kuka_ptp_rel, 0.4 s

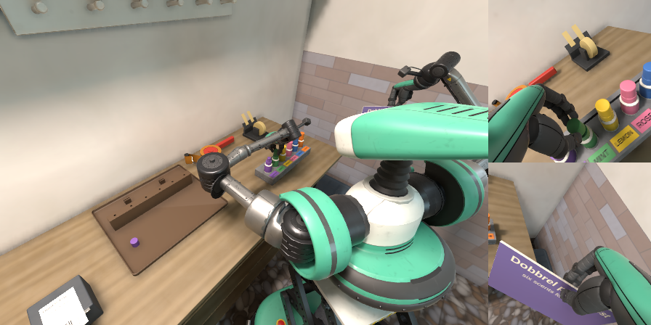R joints 130 87 -73 117 -95 107 -136, 395 -394 342, 0 0 -100, 94 -33 0, 0, tips 15 39 124, 22 52 126, 6 52 125, -10 43 56, -22 42 51. L joints 99 32 -85 109 50 -86 96, 548 19 129, 11 -18 -98, -96 -27 -6, 17, tips 15 -29 124, 24 -62 125, 6 -60 125, -10 -43 56, -22 -42 51. Torso joints 209. Base. Camera -159 440 717, 72 -27 -63, -34 -94 2

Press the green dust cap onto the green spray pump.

R: PTP_REL {A1 -0.10, A2 -0.16, A3 -0.10, A4 -0.19, A5 -0.11, A6 -0.10, A7 -0.03}
L: PTP_REL {A1 -1.41, A2 -0.06, A3 -0.85, A4 0.00, A5 -1.65, A6 0.85, A7 0.70}
L: GRIP(1.5)
L: SET_thumb({thumb_x -0.1, thumb_y -2.5, thumb_z -1.3})
L: SET_index({index_x -0.1, index_y 1.4, index_z -0.7})
